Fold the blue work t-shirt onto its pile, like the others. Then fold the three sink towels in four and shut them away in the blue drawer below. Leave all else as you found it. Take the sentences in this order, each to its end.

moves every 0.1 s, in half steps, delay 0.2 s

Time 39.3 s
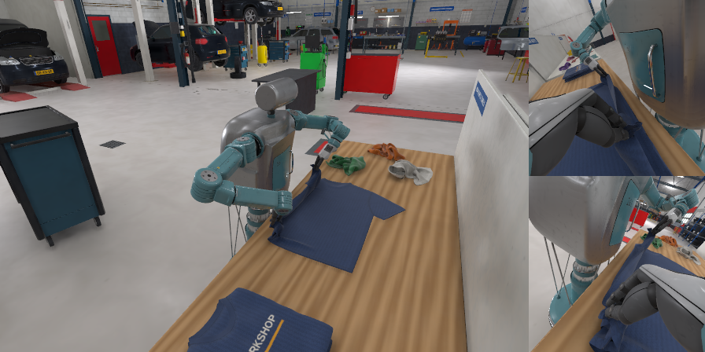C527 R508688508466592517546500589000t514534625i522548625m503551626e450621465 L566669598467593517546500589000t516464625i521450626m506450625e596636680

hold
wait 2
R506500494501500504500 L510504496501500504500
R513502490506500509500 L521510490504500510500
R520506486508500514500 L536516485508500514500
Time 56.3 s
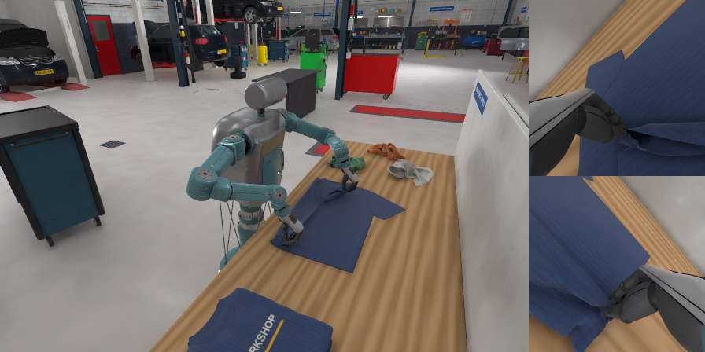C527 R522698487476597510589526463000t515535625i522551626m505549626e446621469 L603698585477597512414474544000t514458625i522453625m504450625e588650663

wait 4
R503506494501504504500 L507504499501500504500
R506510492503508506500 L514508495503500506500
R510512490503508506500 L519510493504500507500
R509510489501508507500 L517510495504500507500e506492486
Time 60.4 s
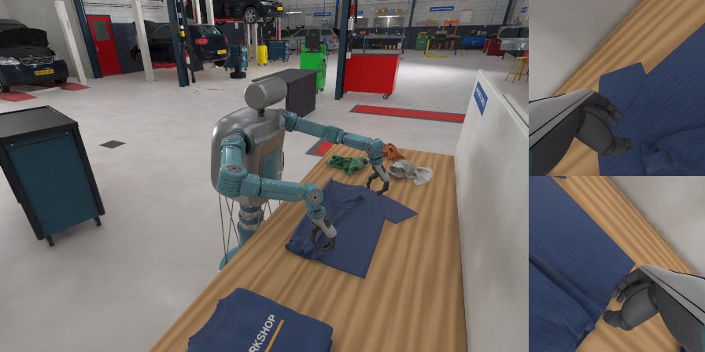C527 R550686468470594516583534457033t515524624i521571625m504572625e473616466 L635685569469594516417465543033t515475624i521426625m504428625e593637635

hold
R500500500 Lm500499500
hold
hold
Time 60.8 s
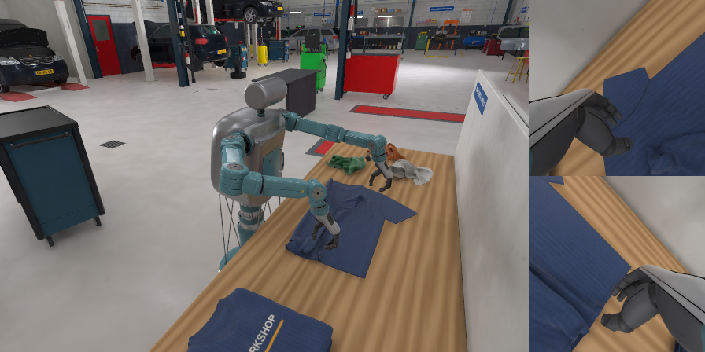C527 R551684467470594516583534457037t515521624i521573625m504573626e474616466 L636684569469594516417465543037t515479624i521427625m504427625e593636634

B501500500
B510500500
B525500500
B538500501
B543500501
B539500501
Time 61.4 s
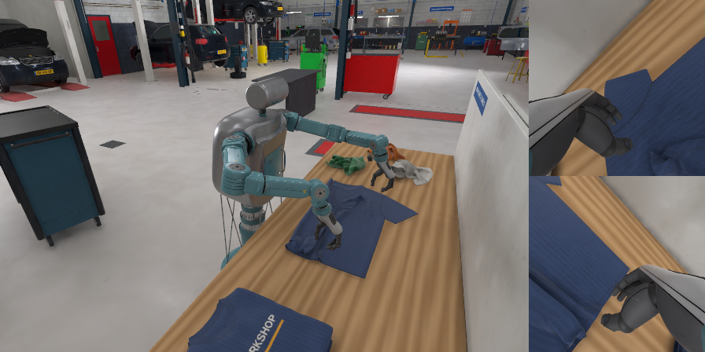C527 R557684464470594516583534456037t515521624i521573625m504573626e482616462 L642684566470594516417466543037t515479624i521427625m504427625e602637630

B527500501
hold
hold
hold
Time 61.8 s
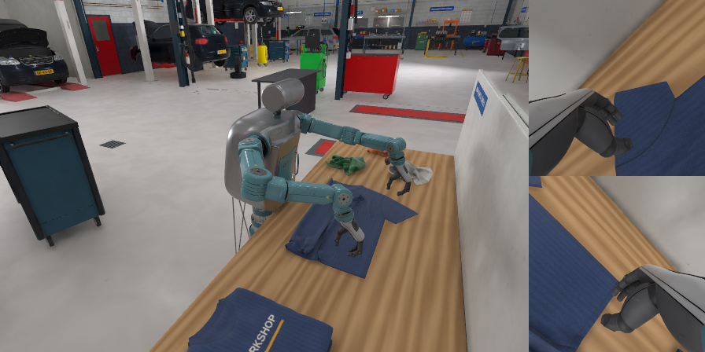C527 R572684457469594516583535457037t515521624i521573625m504574626e494616456 L656684559469594516417465543037t515479624i521427625m504427625e613636625

hold
hold
hold
hold
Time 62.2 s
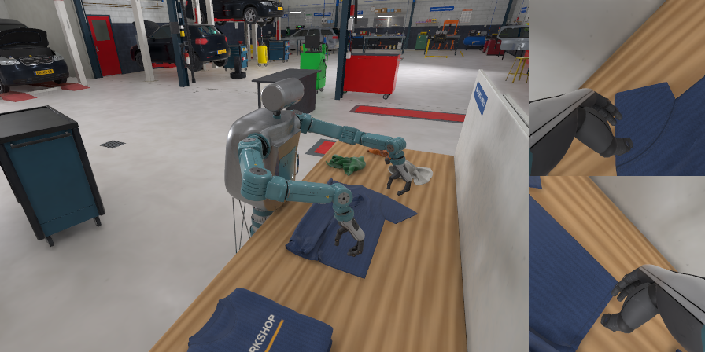C527 R571684458470594516583534457037t515521624i521573625m504574626e493616457 L655684559469594516417465543037t515479624i521427625m504427625e612636625

hold
hold
hold
Rt500501500m500499500 L501500499
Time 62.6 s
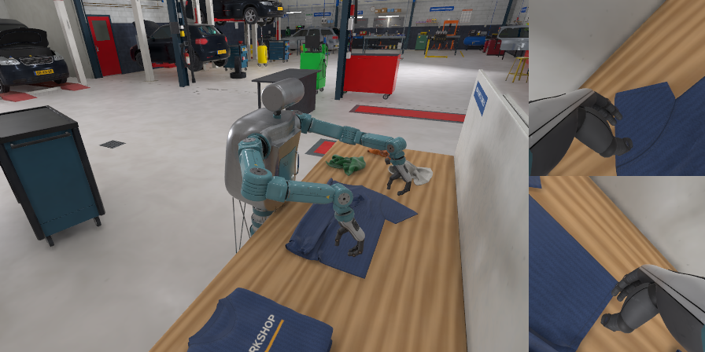C527 R571684458470594516583534457037t515521624i521573625m504574626e493616457 L655684560469594516417465543037t515479624i521427625m504427625e612636625

R507500496499500496500t500503500i500498500 L510500493497500494500t500499500
R516502493496500490500t500511498i500494499m500496499 L520502483496500490500t500491498i500505499m500503499
R521508490490500484500t500503500i500498500m500499500 L529508475493500484500t500498500i500502500m500502500
R527514488489500480500t500510498i500494499m500496499 L537514470489500480500t500495500i500503500m500502500
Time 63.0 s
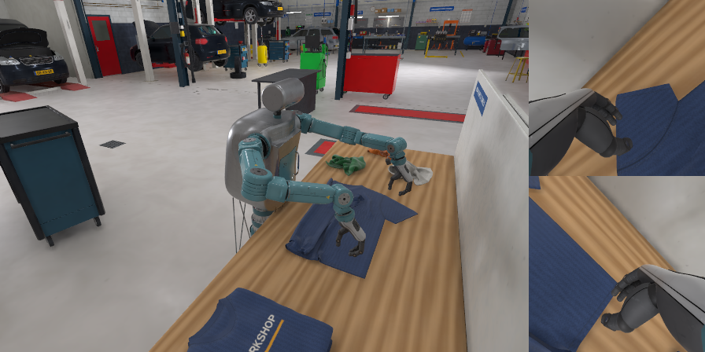C527 R572684457473595514585531456033t515524624i521571625m504572625e493616456 L657684558473595514415469543035t515477624i521427625m504427625e612636624

R527520488489500477500t500496501i500501501m500499501 L539522471488500479500t501486497i499509498m500505499
R527524488489500477500m500499500 L536526471488502476500t500499500i500501500m500501500
R524530491489500480500m500501500 L532530472489502477500t500505501
R523536492490500481500i500501500 L529536478490500481500t499510502m500498501
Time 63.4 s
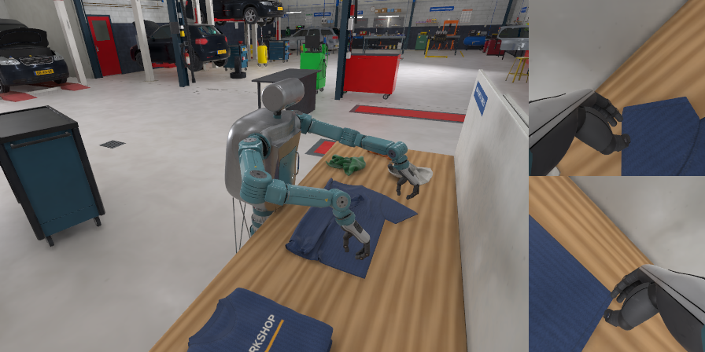C527 R578688454488599507588514454028t515527624i521569626m504570625e492619456 L666688551488599507412486546019t516467622i521435624m504431624e611639621

R520544492492500486500 L524544482492498486500
R516550493496500490500t500499500 L519552485494500491500
R511546495497500494500 L514546489497500494500
R507536496499500496500 L510536493499500496500
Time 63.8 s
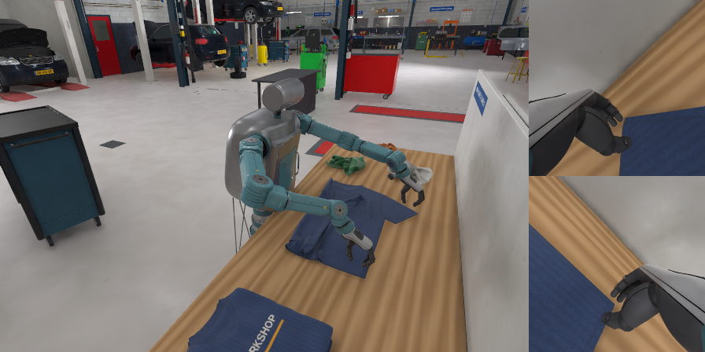C527 R583697452498600501589502454031t515524624i521570626m504571625e494624457 L671697547498600501411498546031t515476624i521430625m504430625e608643617

R504520499 L504520499
L501506501499500499500
hold
hold
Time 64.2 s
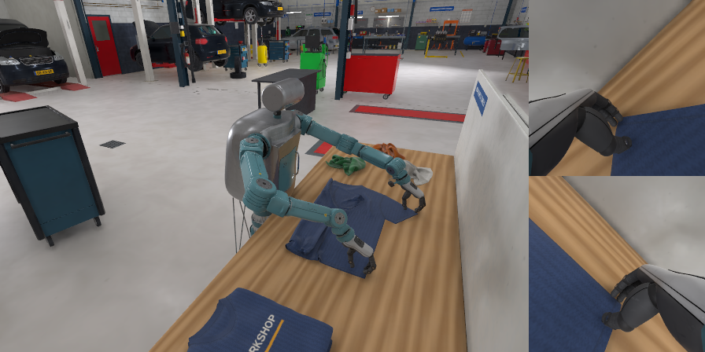C527 R584702452500600500589500454032t515524624i521570626m504571625e495626457 L673702546500600500411500546032t515477624i521430625m504430625e607645614

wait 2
R499504499499500499500 L499504499
R499512499497500497500 L497510497500500497500
R499516499497502497500 L499514496499500496500
R500514500497500497500 L500514497499500496500
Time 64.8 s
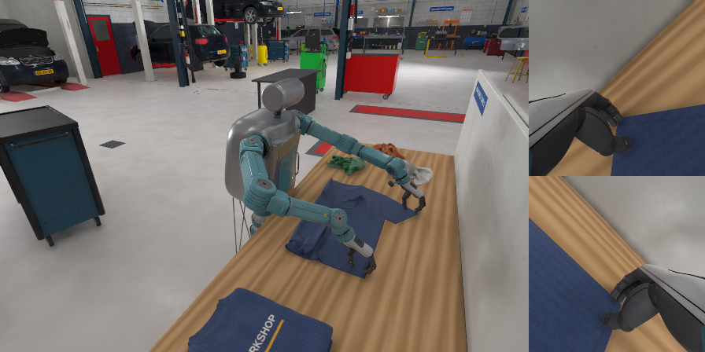C527 R584703452501600500589499454032t515524624i521570626m504571625e495627457 L673703546500600500411500546032t515477624i521430625m504430625e607645615

R500512500 L499506499
R499512499
R499510499
hold
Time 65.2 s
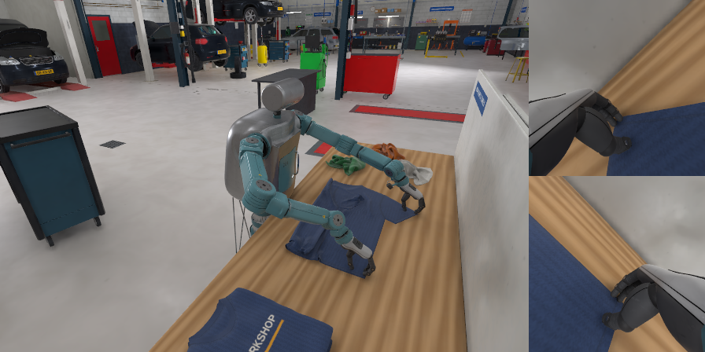C527 R584704451502600498589497454032t515523624i521570626m504571625e495628457 L672704545503600499411503546031t515476624i521430625m504430625e606646615

R499508499 L501506499t501501500
R499506499
Li500499500
L500506500
Lt502500501
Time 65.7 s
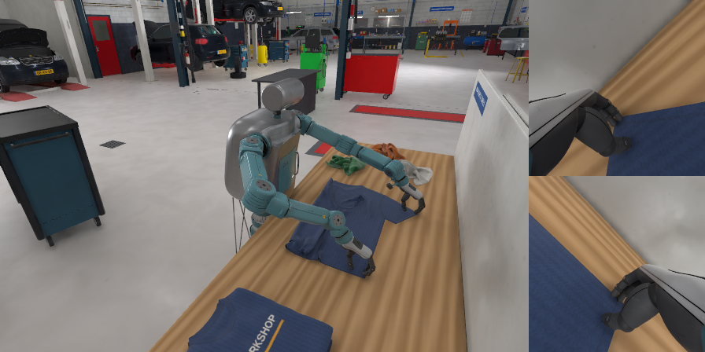C527 R584704451502600498589497454032t515523624i521570626m504571625e495628457 L672704545502600499411502546032t514477624i521430625m504430625e606646615

Li500499501
hold
Rt500504500i500495500m500496500 Lt501496500i500503500m500504500
R501506499i500494500 L501506499t501494500i500506500m500505500
R503506497t500505500m500496500 Li500506500m500505500
R507508496t500505500i500494500m500496500 Lt500494500i500505500m500505500
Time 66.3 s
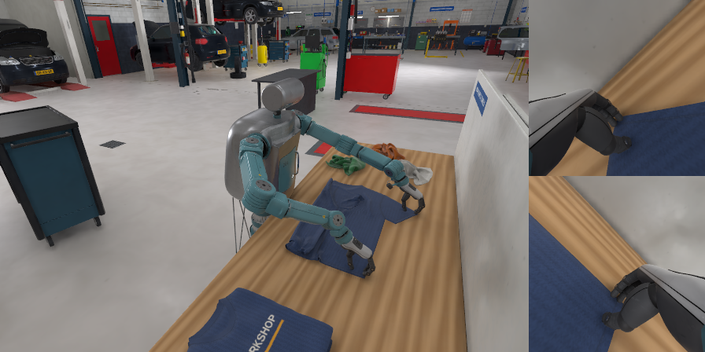C527 R584704452502600498589497454028t515525624i521567626m504568625e495628457 L672704545502600499411502546028t515475625i521432625m504432625e606646615

R507506496i500494500m500496500 L503506500t500495500i500506500m500505500
Rt500505500i500494500m500496500 L504506499t500495500i500506500m500505500
R504506496t500505500i500494500m500496500 Lt500494500i500506500m500505500
R506506497t500505500i500494500m500496500 Lt500494500i500507500m500505500
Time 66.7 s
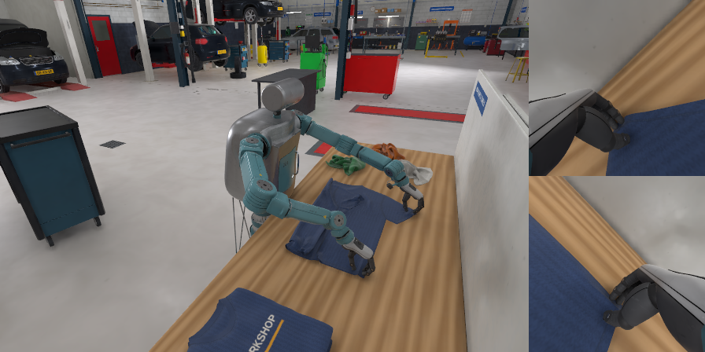C527 R585704451502600498589498454019t515528624i521560626m504563625e496628457 L673704545502600499411503546016t515470625i521439626m504438625e606646614

R506506497t500505500i500494500m500496501 L501506499t500494500i500507500m500505500
R506506497t500506500i500493499m500495500 Lt500493500i500507500m500505500
R506506497t500506500i500493499m500495500 L501506499t500493499i500507499m500505500
R506508497t500506500i500494499m500494500 L503506500t501492499i500508498m500506500
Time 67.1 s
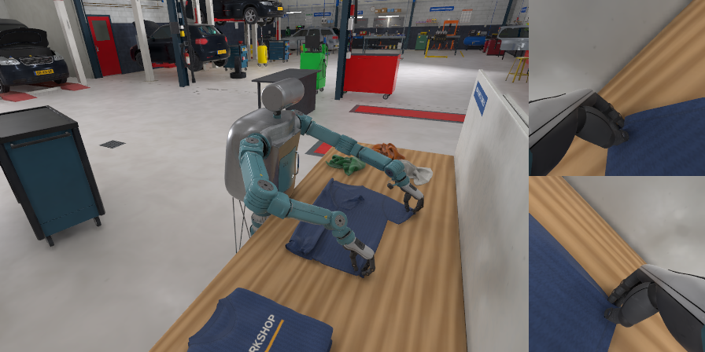C527 R586704450502600498589497454009t515533625i521553626m504559626e496628457 L673704545503600499411503546005t515464625i521446626m504444626e606646614

R504508496t500507500i500495499m500495500 Lt501491499m500506500
R504508496t500503499m500495500 L503506497t501496499m500506499
R504508496m500494500 Lt501491497i499506498m500502499
R503508497i499497499m500494500 Lt503476490i497516493m501506496
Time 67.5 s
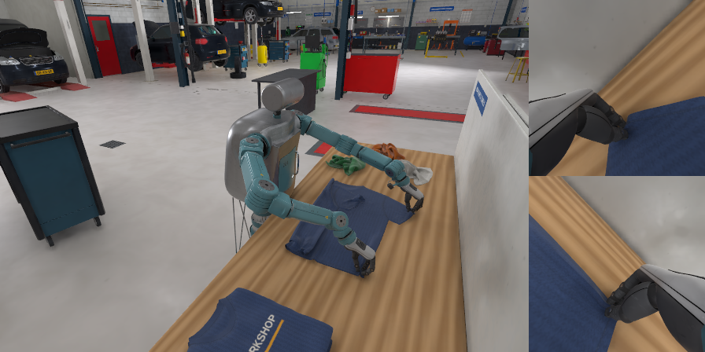C527 R587704450502600498589497454002t515535626i522550626m504553626e497628458 L673704545503600499411503546000t515462626i522449626m504450626e606645613

R501506499t501517496i498492497m500497498 Lt505462482i496524488m501510494
Rt503532488i497483492m501494495 Lt506458477i494527485m501511493
Rt506543479i496475486m501490492 Lt506462479i492525486
Rt506543477i496473485 L501506501i494527485
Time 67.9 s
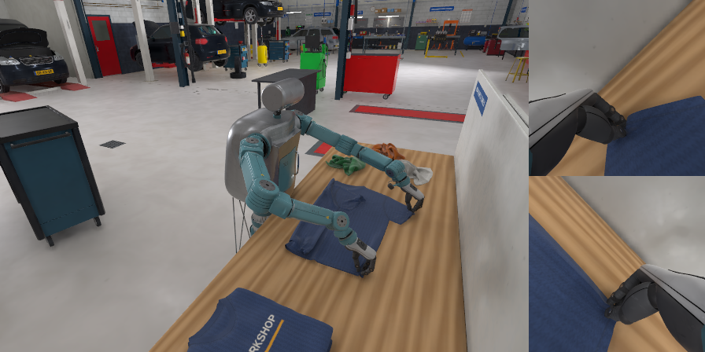C527 R587704450502600498589497454000t514535626i521549625m504550626e498628458 L673704545502600499411503546000t513457624i524450626m504454623e606646613

hold
Rt506542478
hold
L501504501
R499502499500502497500 L499494504499500499500
R497498500497502494500 L494480506
R493490501494500491500t506542478m500488493 L486460508497500494500
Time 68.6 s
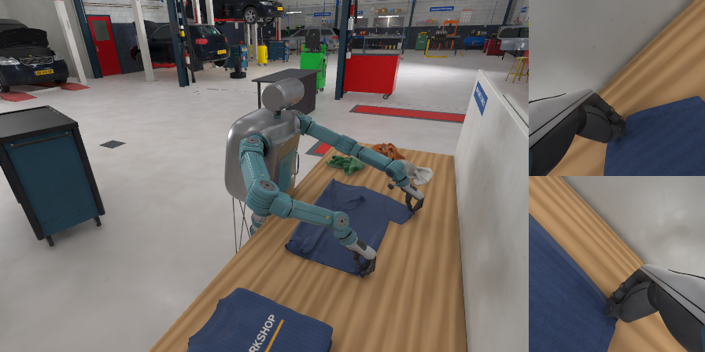C527 R587704450503600498589497454000t514536625i522549625m505550625e497628458 L673704545503600499411503546000t512457624i522450626m504453623e606646614

R491484503495500489500 L480442511496500493500
R490482504496500487500 L474438517494500491500
R490484504493500487500 L471440516494500491500
R490484504493500487500 L467444518496500493500
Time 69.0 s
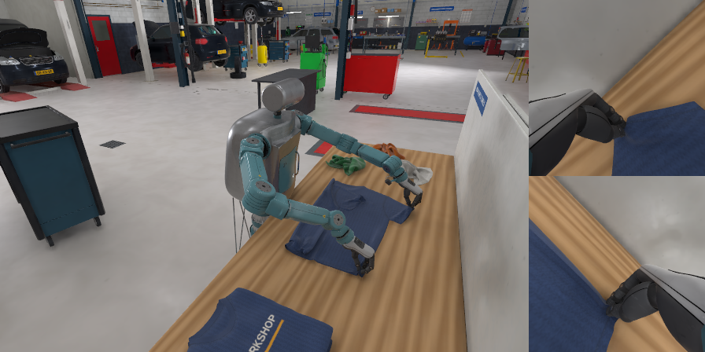C527 R586702450509599495588489454000t514537625i522549625m506550625e492628457 L670695547507600496412508546000t512456624i522450626m504453623e609646625

R490486504493500487500 L463444519496500493500
R487486504493500487500 L459446520496500490500e508490548
R486488505493500487500 L456450523496500490500
R487490507495500489500 L453454523494500491500
